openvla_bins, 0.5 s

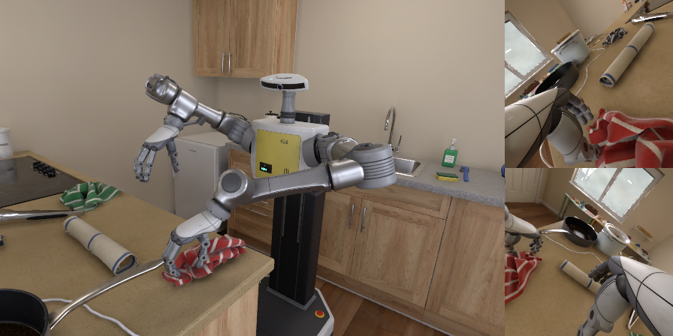R -280 15 925, -4 96 28, -61 20 -77, 104, tips 9 -10 133, 25 112 135, 7 113 135, -11 114 131. L -163 241 745, -10 96 25, 88 -3 47, 46, tips 14 -20 134, 25 -82 136, 7 -81 135, -11 -82 131. Base. Camera 1400, 4 -96 -28

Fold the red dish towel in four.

128 128 128 128 128 128 255 128 128 128 128 128 128 128 128 128 128 128 128 126 145 132 128 128 128 112 128 128 128 128 128 128 128 128 128 128 128 128 128 128 128
